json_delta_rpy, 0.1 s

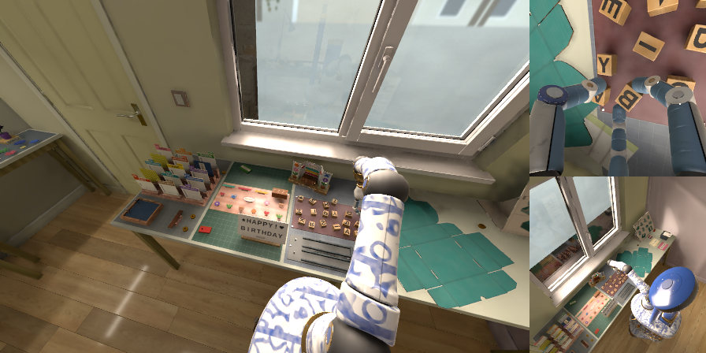R 590 -195 822, -23 -37 -90, 50 75 -43, 36, tips 0 -24 146, 22 15 148, -22 15 148. Base. Head 13 45. Camera 19 169 1535, 69 16 -71, 22 -97 0

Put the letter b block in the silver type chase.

{"arm": {"position": {"x": -14.9, "y": 5.5, "z": 0.2}, "rotation": {"roll": 0.0, "pitch": -0.1, "yaw": -7.5}, "grip": 0.22, "index": {"index_x": -1.0, "index_y": -0.6, "index_z": 0.2}}}
